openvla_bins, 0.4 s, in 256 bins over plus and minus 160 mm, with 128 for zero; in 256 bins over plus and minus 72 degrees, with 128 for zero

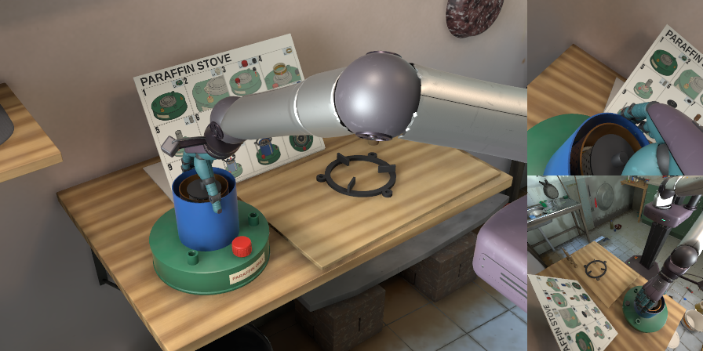R -118 26 1233, -2 82 57, -47 -51 72, 96, tips 16 -26 117, 21 113 121, 4 110 124, -12 106 122, -28 104 102. Base. Camera 868, -4 -83 -56

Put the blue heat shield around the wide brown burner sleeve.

128 115 119 128 128 128 255 129 117 119 128 141 119 128 143 117 128 146 117 128 139 119 128 128 128
